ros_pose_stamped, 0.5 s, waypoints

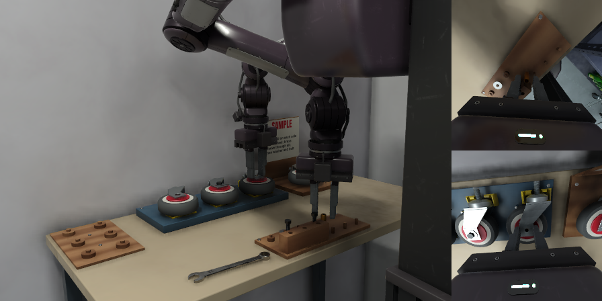R 510 -40 916, 0 0 -100, 17 -99 0, 27. L 223 -37 895, 0 0 -100, -71 -70 -1, 25. Base. Camera -447 506 1202, 88 -42 -20, -44 -90 -3
right_pose: {position: {x: 0.5099, y: -0.0399, z: 0.9160}, orientation: {x: -0.996, y: -0.085, z: -0.001, w: 0.001}}
right_gripper: {position: 0.0270}
left_pose: {position: {x: 0.2230, y: -0.0371, z: 0.8945}, orientation: {x: -0.923, y: 0.384, z: -0.002, w: 0.002}}
left_gripper: {position: 0.0254}
base: {forward: 0.0000, left: 0.0000, turn_left: 0.000}

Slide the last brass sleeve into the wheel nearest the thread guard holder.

right_pose: {position: {x: 0.5098, y: -0.0410, z: 0.9149}, orientation: {x: -0.996, y: -0.084, z: 0.000, w: 0.000}}
right_gripper: {position: 0.0272}
left_pose: {position: {x: 0.2227, y: -0.0365, z: 0.8956}, orientation: {x: -0.923, y: 0.384, z: -0.003, w: 0.002}}
left_gripper: {position: 0.0004}
base: {forward: -0.0001, left: 0.0000, turn_left: 0.000}
